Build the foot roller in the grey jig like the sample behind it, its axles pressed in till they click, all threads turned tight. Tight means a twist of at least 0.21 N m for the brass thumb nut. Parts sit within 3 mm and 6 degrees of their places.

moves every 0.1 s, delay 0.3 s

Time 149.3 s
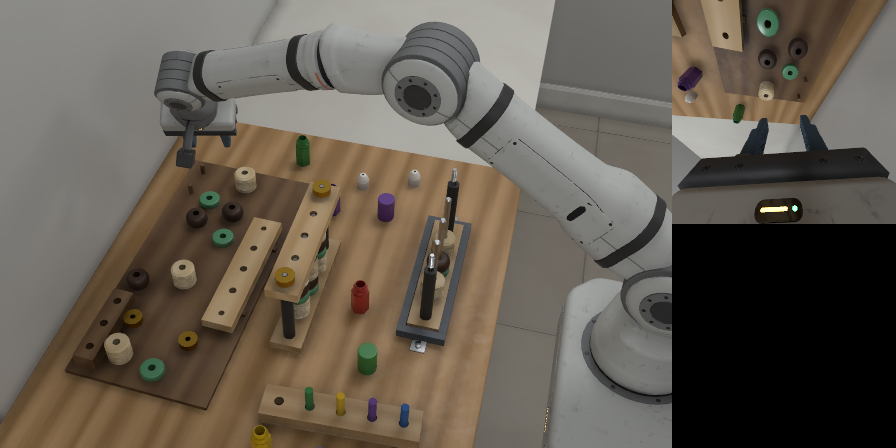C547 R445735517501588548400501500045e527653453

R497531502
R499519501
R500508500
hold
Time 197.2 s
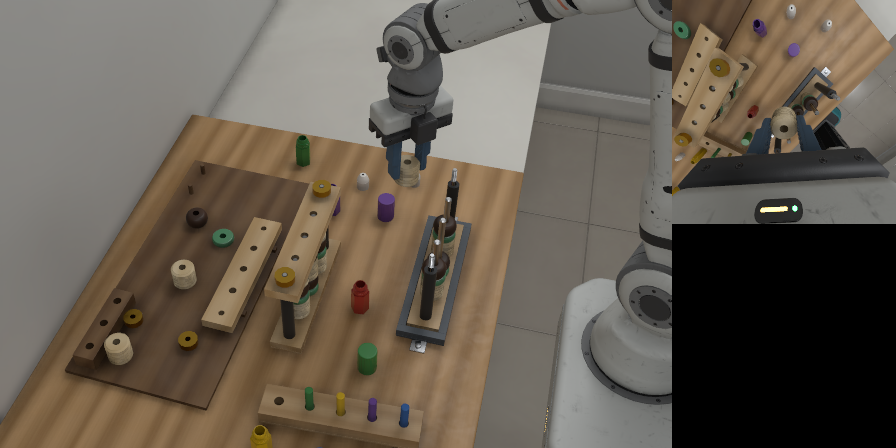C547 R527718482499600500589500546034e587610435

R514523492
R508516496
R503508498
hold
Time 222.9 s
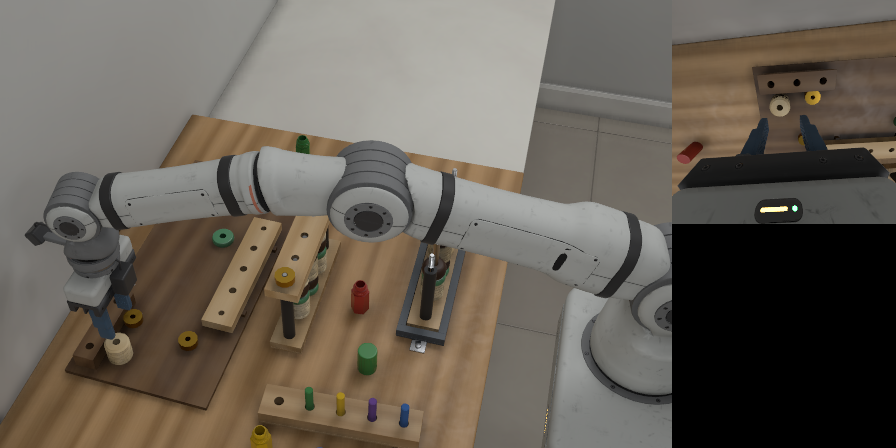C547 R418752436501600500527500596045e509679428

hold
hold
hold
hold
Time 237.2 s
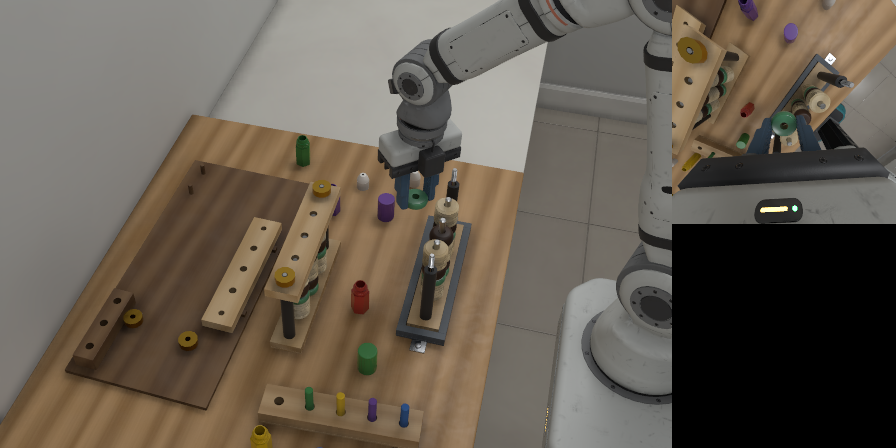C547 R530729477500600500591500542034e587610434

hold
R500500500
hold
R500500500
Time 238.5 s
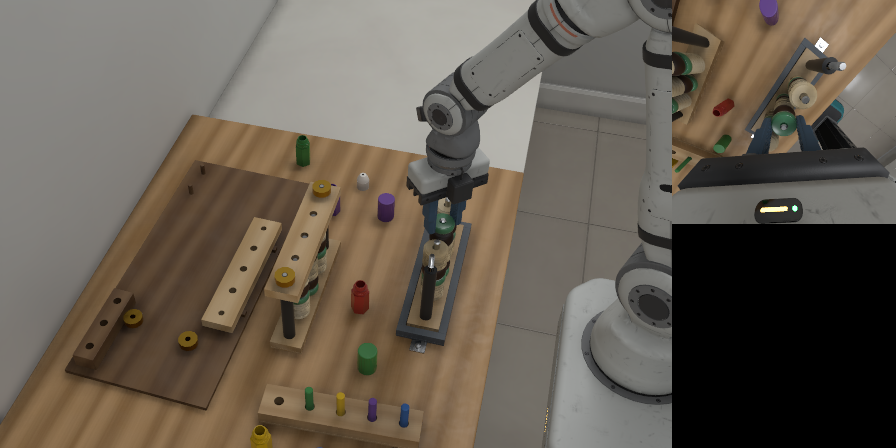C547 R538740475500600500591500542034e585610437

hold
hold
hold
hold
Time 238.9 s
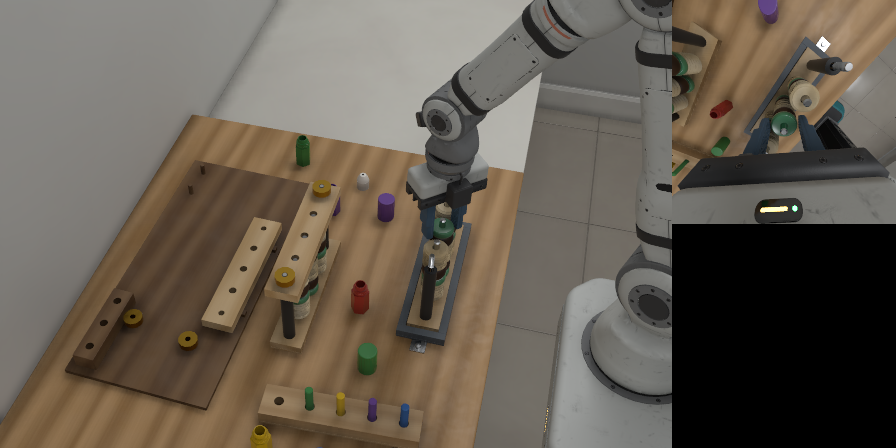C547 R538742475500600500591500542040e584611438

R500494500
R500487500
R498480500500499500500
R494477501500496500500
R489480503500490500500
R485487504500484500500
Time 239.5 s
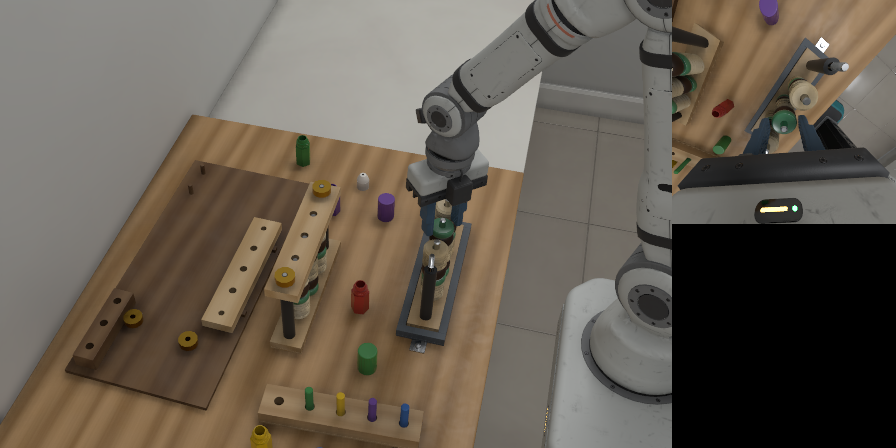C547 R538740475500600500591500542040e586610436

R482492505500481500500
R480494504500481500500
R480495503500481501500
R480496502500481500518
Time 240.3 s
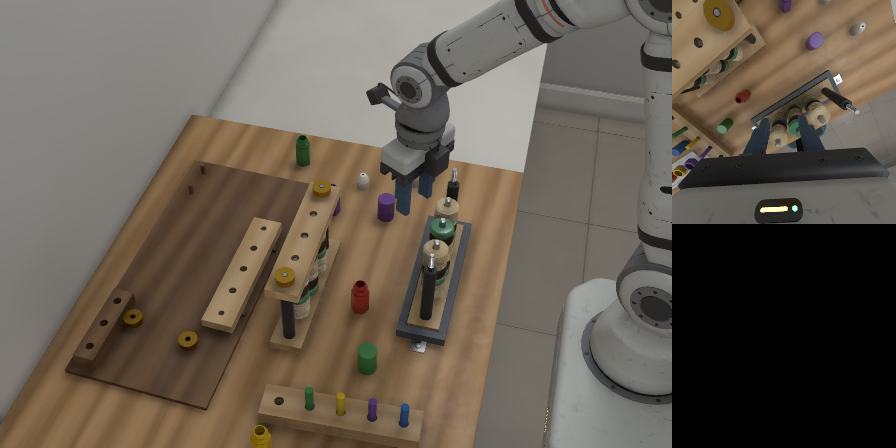C547 R526729477500600500566500575040e584610436

R479499499500481500500
R479499499500481500500
R479499499500481500500
R479499499500481500500
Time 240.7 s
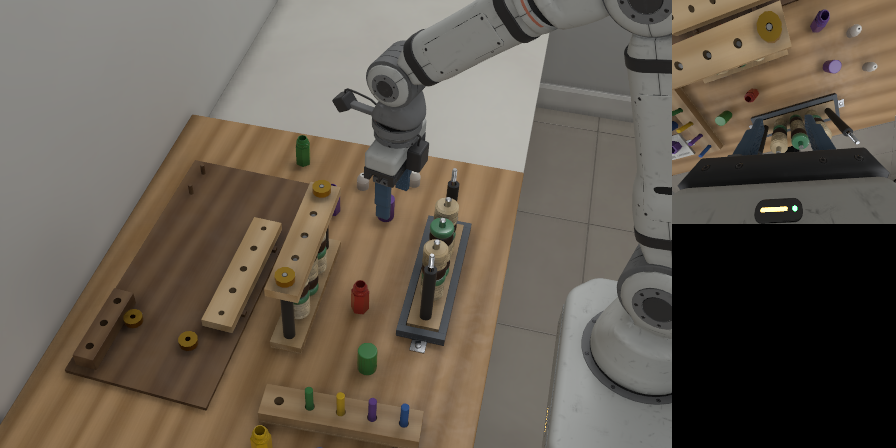C547 R518729477500600500543500590058e579612437

R479500499500482500500
R479500499499482501500
R480499499499481501500
R480499499500481500500
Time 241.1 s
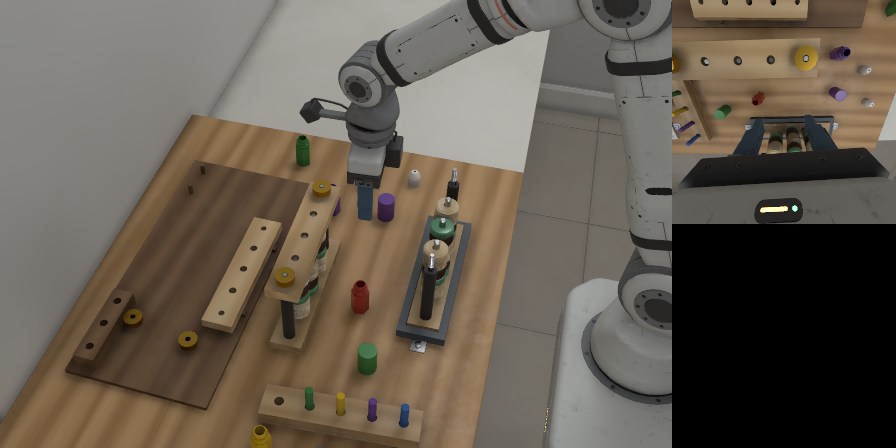C547 R509728477500600500516500599058e574614439

R479499499500481500500
R479500498500481500500
R480499499500481501500
R480499499500481501500
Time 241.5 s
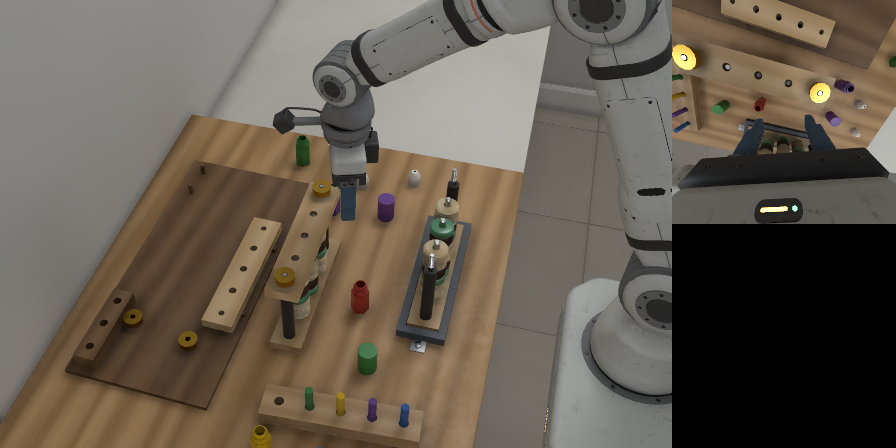C547 R500728476500600500489500599058e568616440

R479499499500481500500
R479500499500481500500
R479499499500481500500
R480499498500481501500
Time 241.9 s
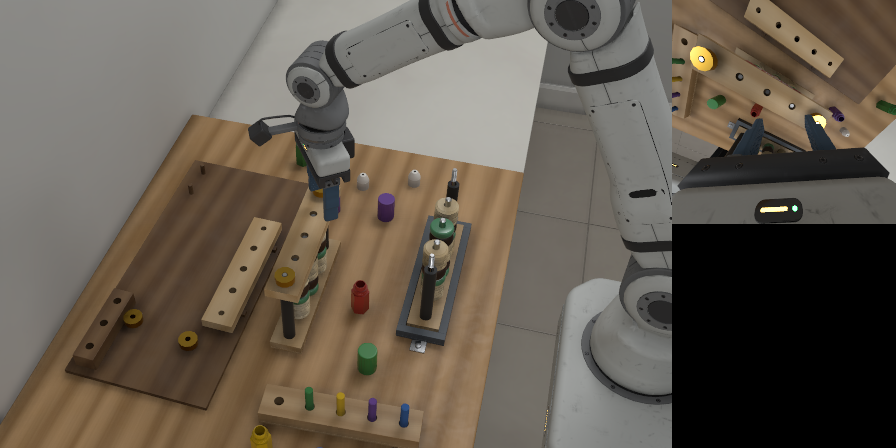C547 R492728476500600500462500592058e562619441

R479499498500481501500
R479500499500482500500
R480500500500482500500
R481501499500481500500
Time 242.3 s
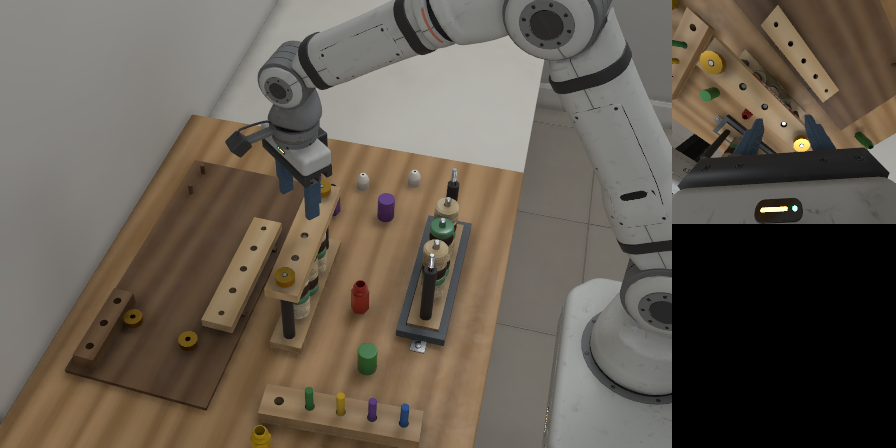C547 R483728475500600500438500578058e557622442

R483503498500481501500
R484505499500481501500
R485506500500481500500
R486508500500482500500
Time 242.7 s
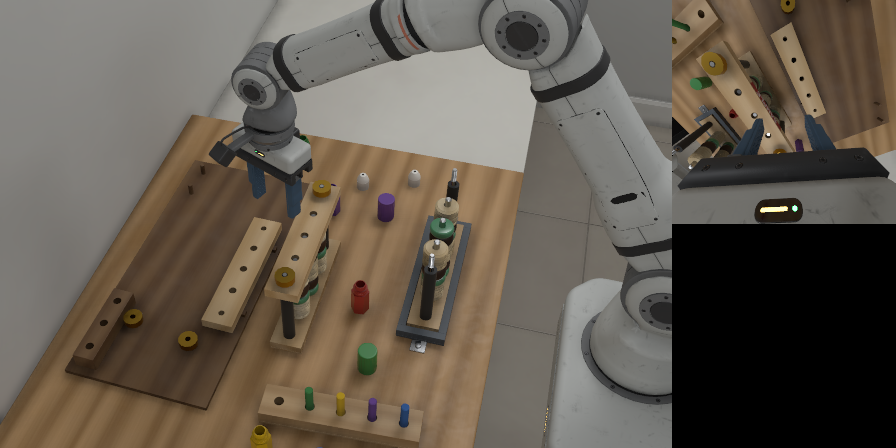C547 R474728474501600500419500559058e551626443

R485515499500488500500
R483524498500494501500
R485538499
R488547499
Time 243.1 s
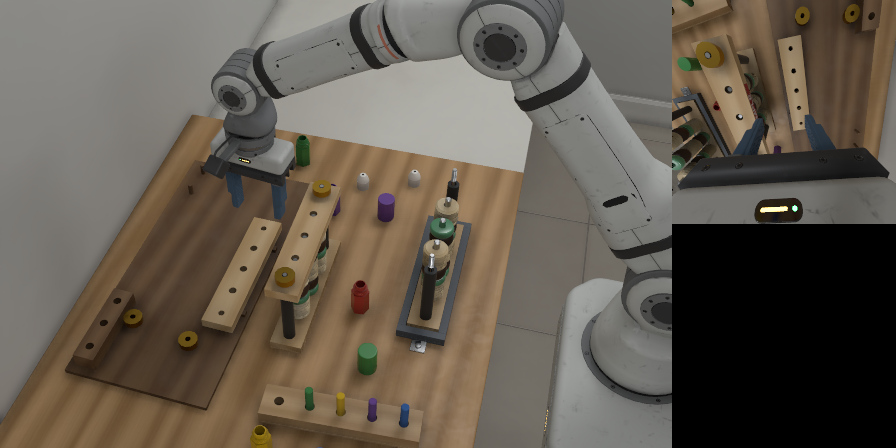C547 R468731474501600500406500534058e546630444

R492548500
R495543500500500500500
R497531500
R498519500
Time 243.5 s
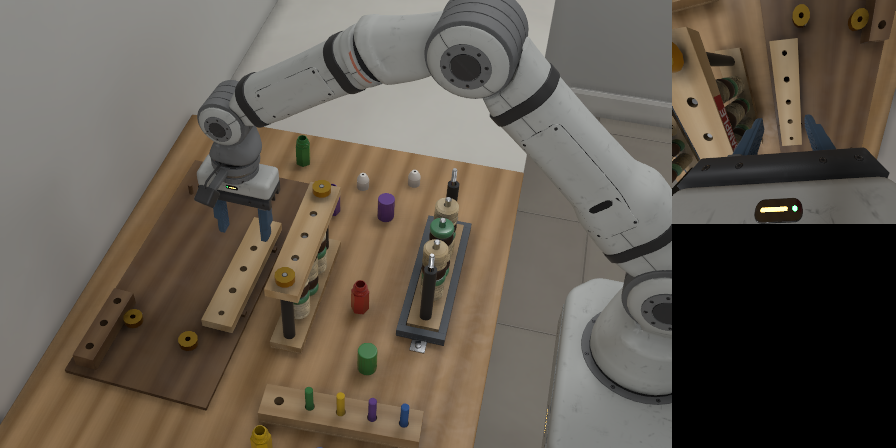C547 R462745474500600500404500529058e537638446

R499508500
hold
hold
hold
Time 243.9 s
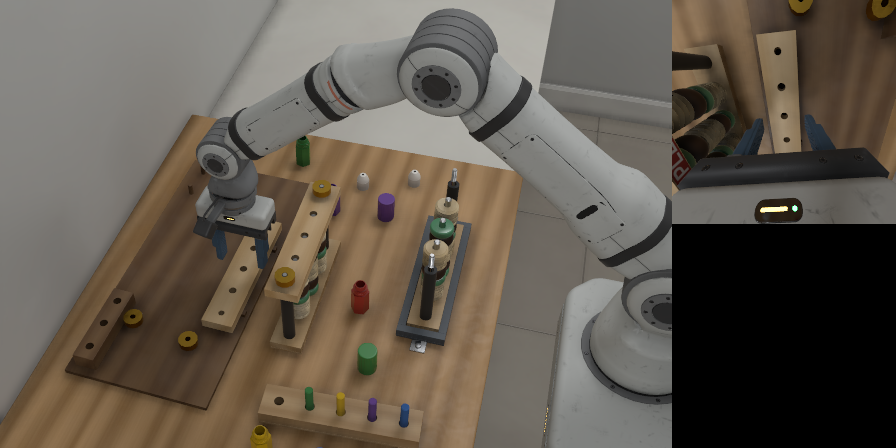C547 R460759474500600500404500529058e531645447

hold
R500503500
R500507500
R500513500
R500516500
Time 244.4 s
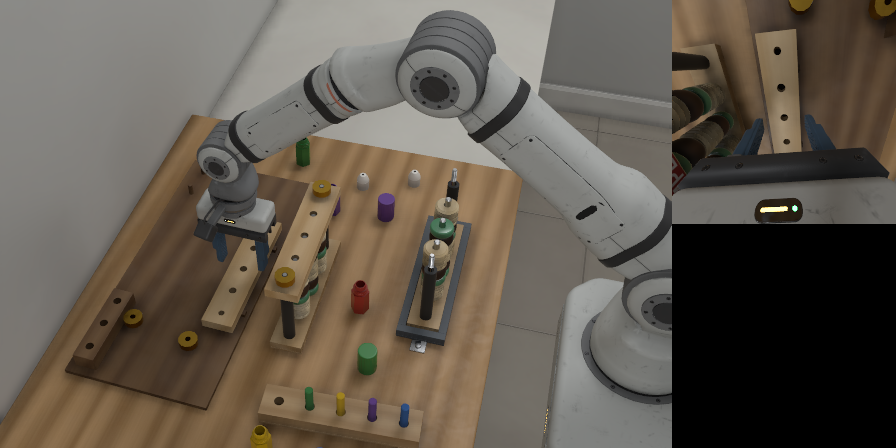C547 R460760474500600500404500529058e531646448

R501515500
R500510500
R500504500
R500501500
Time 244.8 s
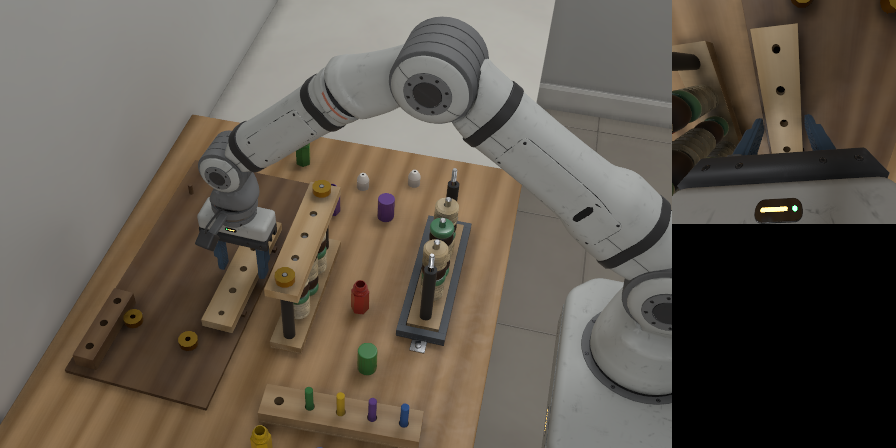C547 R460766473500600500404500529058e529648448

R500500500500500500460
R500500500500500500460
R500500500500500500460
R501499500500500500460
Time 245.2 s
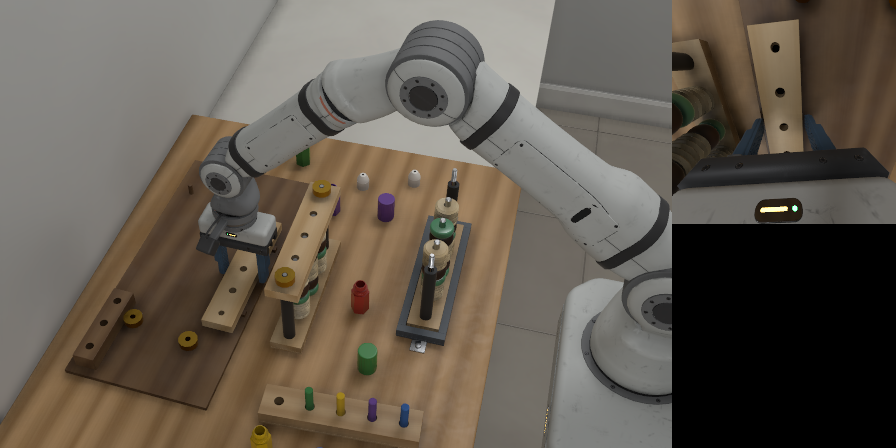C547 R460767474500600500404500529058e528650449

R501499500500500500490
R500499500500500500490
R500500500500500500490
hold
hold
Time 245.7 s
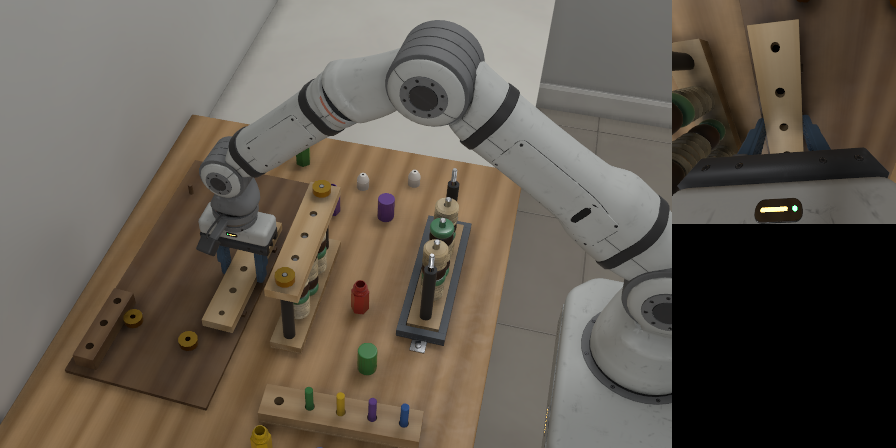C547 R460767474500600500404500529050e528650449

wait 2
R500494500
R500486500
R500473500
R501461500
R503451500
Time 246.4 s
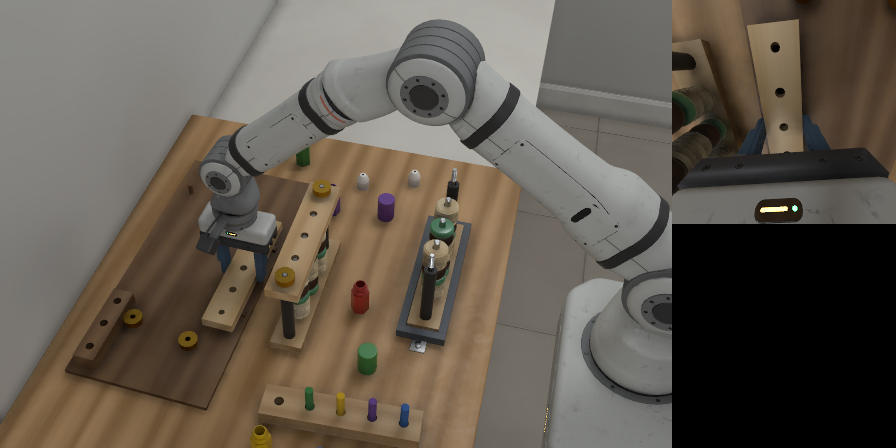C547 R460766474500600500404500529050e528649448

R506446500
R510445501
R515446501
R523450502500499500500
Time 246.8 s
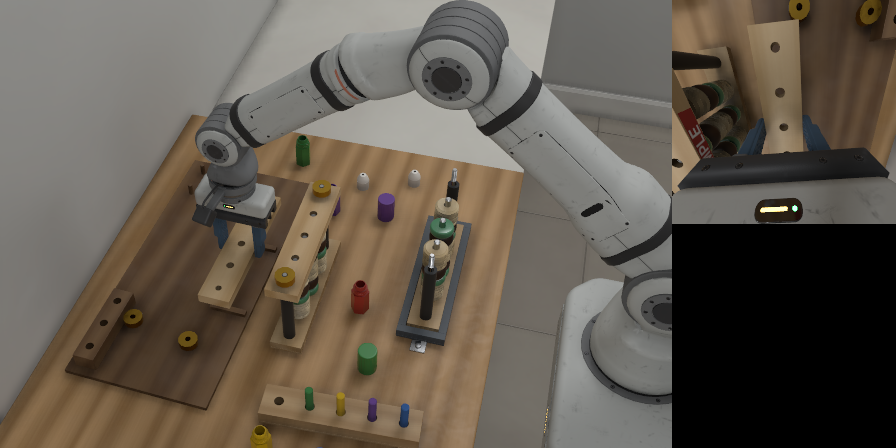C547 R461749474500600500404500529050e534642447

R531455502
R540466503
R548478504
R553492505500499499500
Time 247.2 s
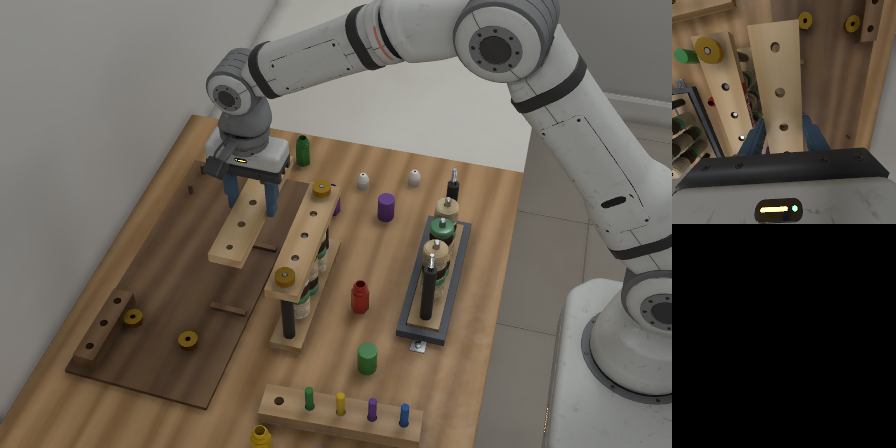C547 R468728474500600500404500528050e545630444

R555502505
R555509504
R555510504500499500500
R555510503
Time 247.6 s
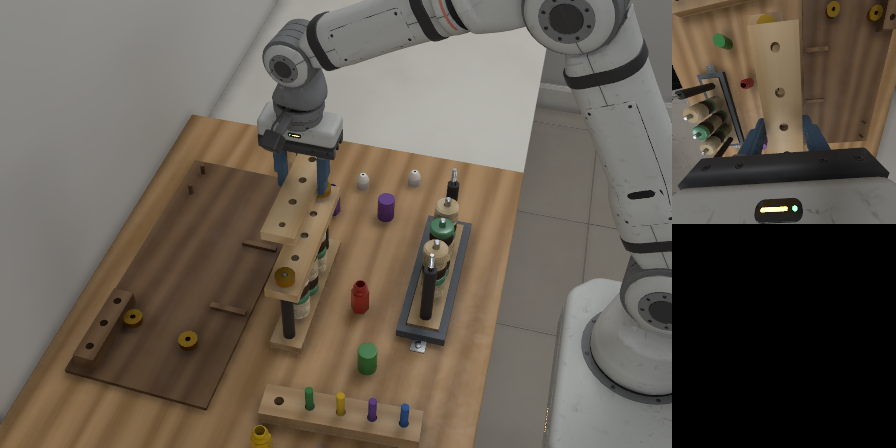C547 R488720476500600500404500527050e561619441

R554510502
R550510500
R543510499
R530507498
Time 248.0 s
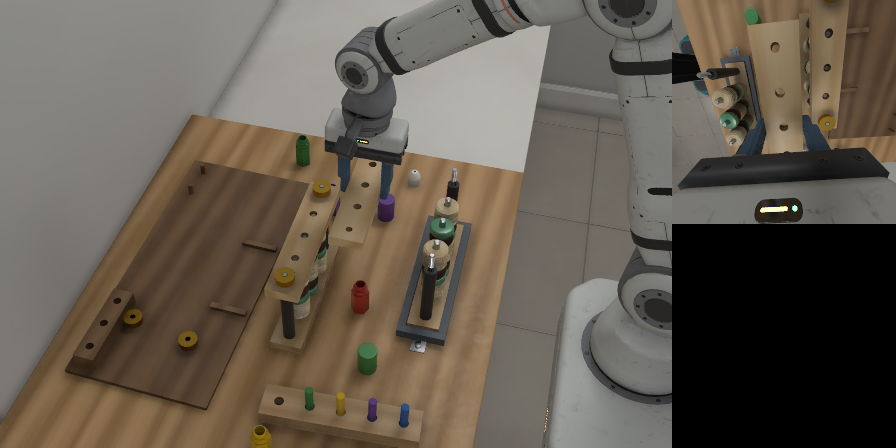C547 R511725478499600500404499526050e576613438

R518504499
R508502499
R503500500
hold
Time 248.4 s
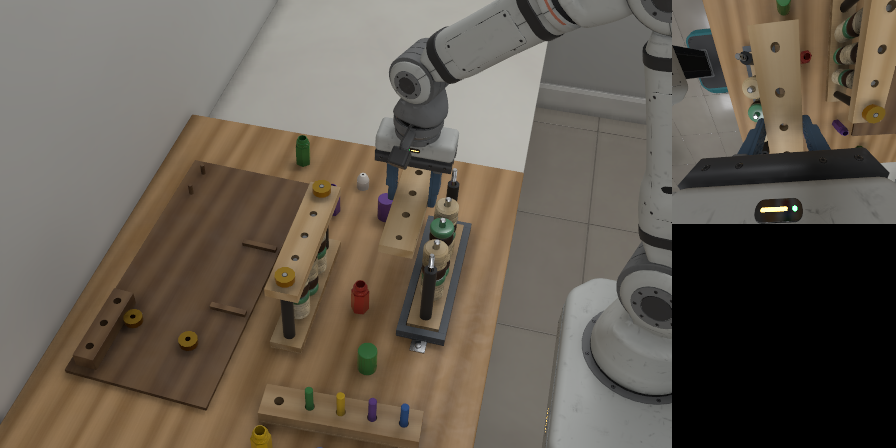C547 R527728478500600500404500526050e585610435

hold
R505500499
R511501497
R519501495
R523501494
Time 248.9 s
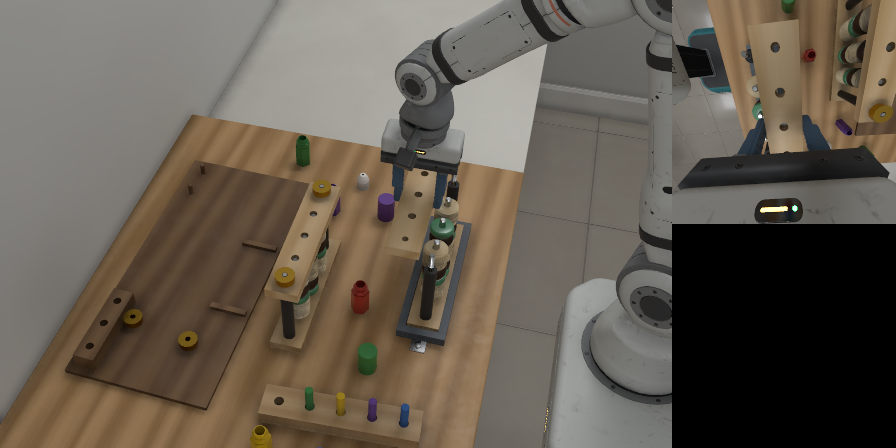C547 R529729478500600500404500526050e586610435

R519504495
R511508497
R504514499
R502520499
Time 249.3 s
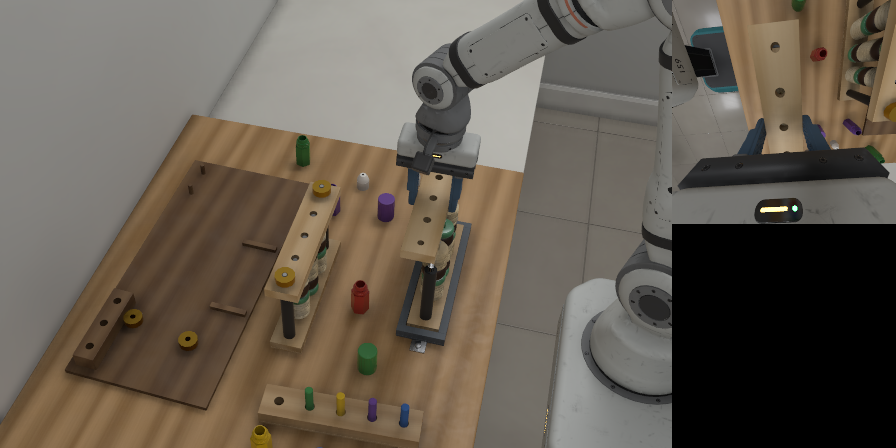C547 R535729476500600500404500526050e590609432

R502526499
R501524499499500499510
R500513500500500500508
hold
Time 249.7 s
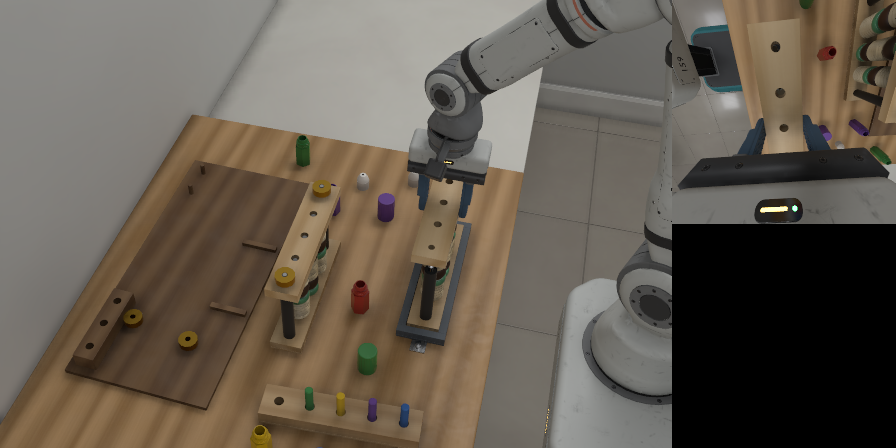C547 R538732475499600501403499526050e590609433

hold
hold
hold
hold
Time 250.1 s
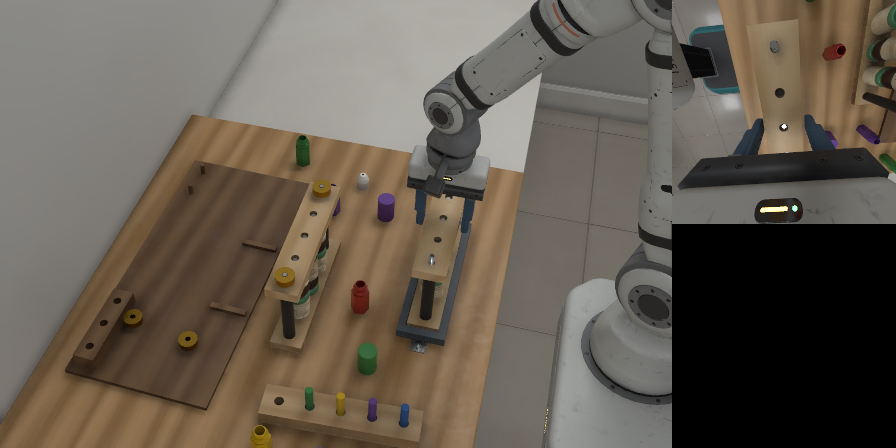C547 R539739475500600500404500526058e586610436

R500494500
R499488501
R494483502500497500500
R486481503500494500500
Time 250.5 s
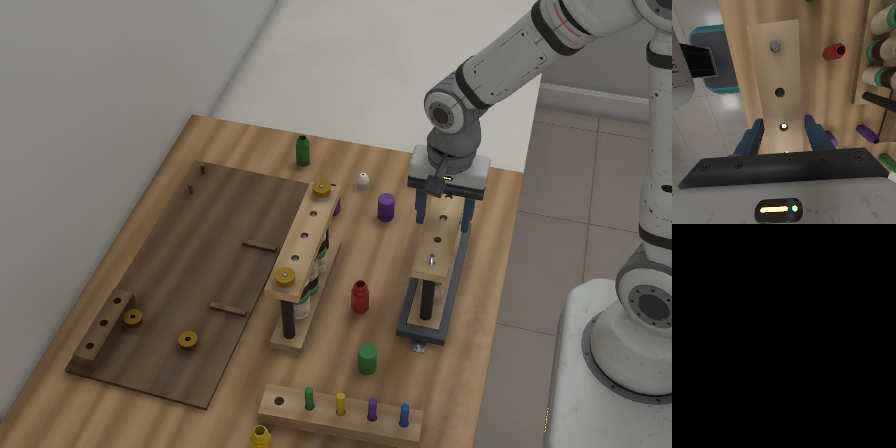C547 R539739475500600500404500526058e587610436

R471484503500489500500
R459488501500485500480
R451494493500483500500
R449496485500484500500
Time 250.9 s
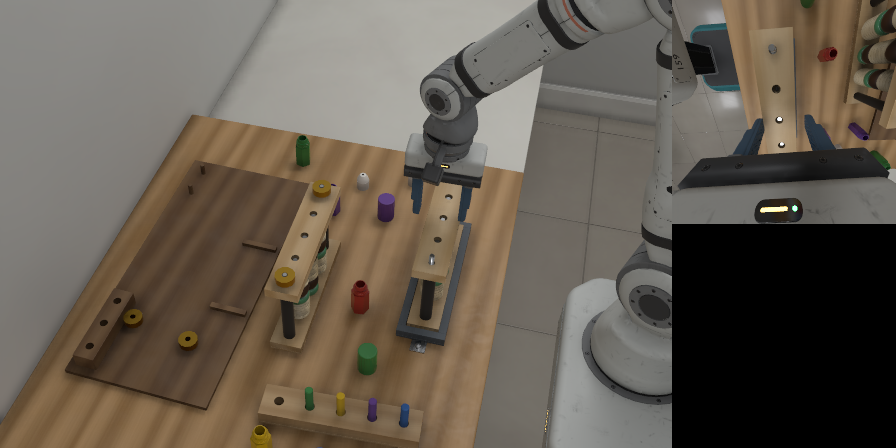C547 R536732476500600500402500522058e589609433

R449497479500485500500
R449498478499485500500
R449499478499485500500
R449499479500485501500
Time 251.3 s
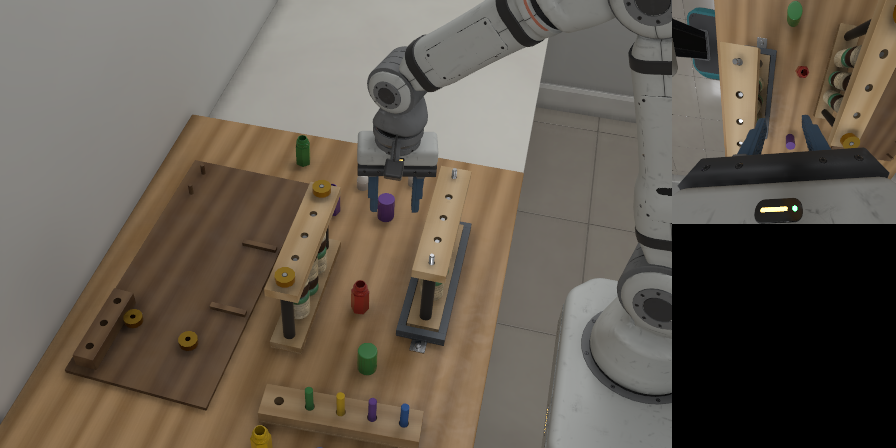C547 R517729473500600500400500500046e579612436

R449498479500485501500
R449498479499485501500
R448498478499485501500
R449498478500485501500
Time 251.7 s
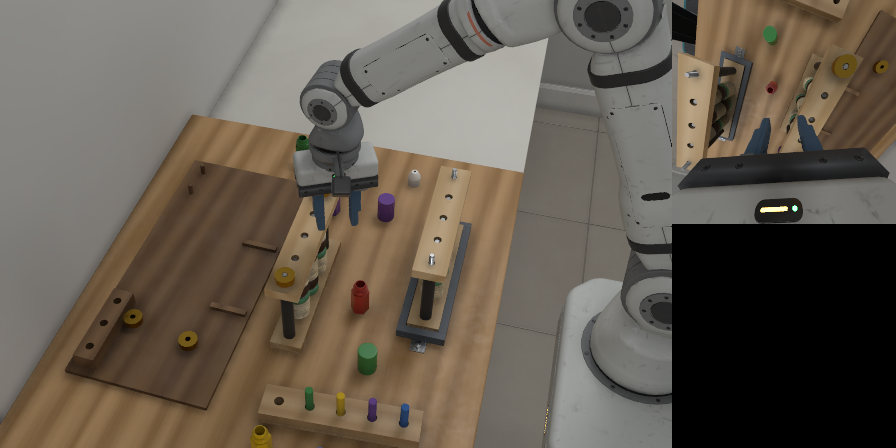C547 R495728464501600500402501478038e567616435

R449498478500485500500
R449499479500485500500
R449502479500485501500
R452506479499485501500
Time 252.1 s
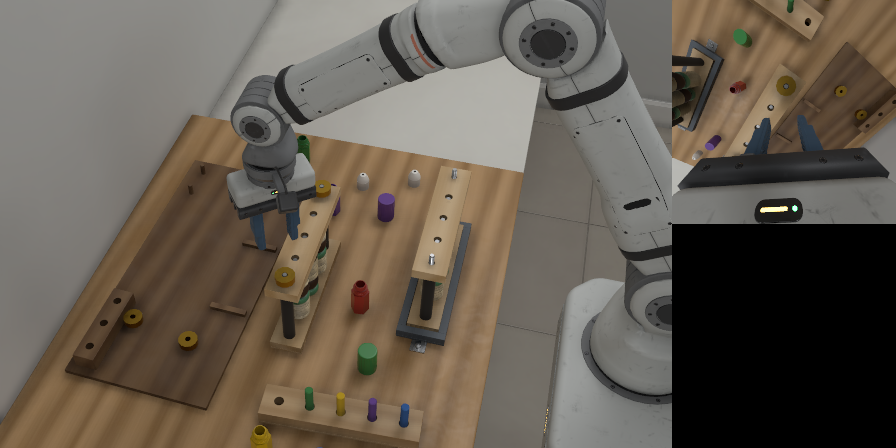C547 R474727454500600500410500457038e553623434

R459517483499488501500
R468530487500492501500
R479543491
R488549495
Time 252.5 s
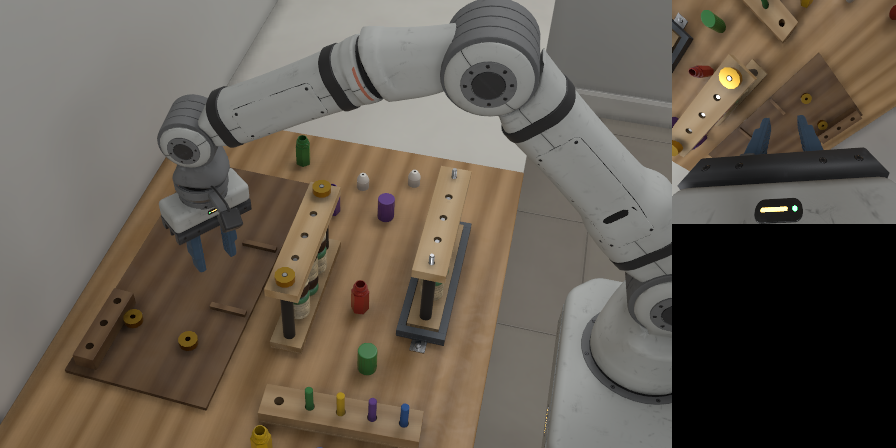C547 R453728445501600500421501439038e538634431

R493549498
R496543498
R498530498500500500500
R499518499
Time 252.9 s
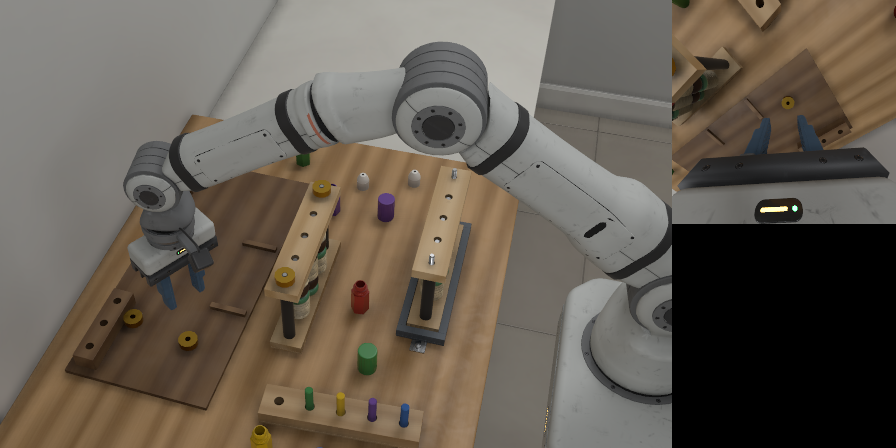C547 R443744441500600500426500433038e527646430

R499507500
R500503500
hold
hold
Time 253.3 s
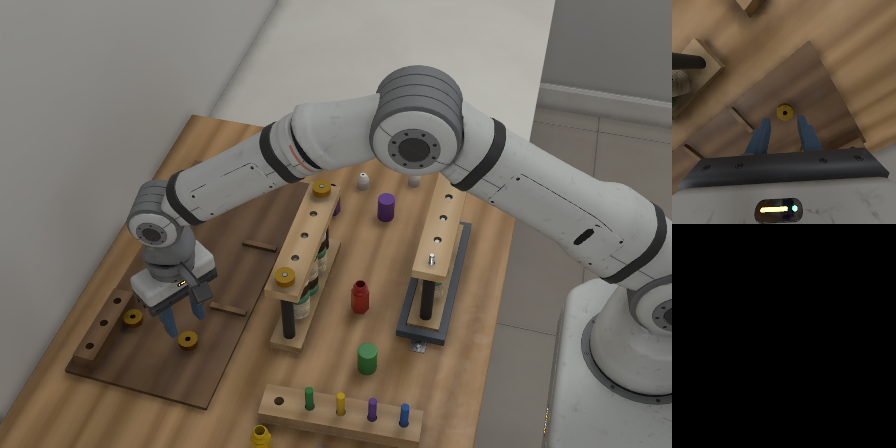C547 R441758440500600500426500433038e522652430

R500504500500502500500
R500509500500503500500
R500518500500505500500
R500523500500506500500
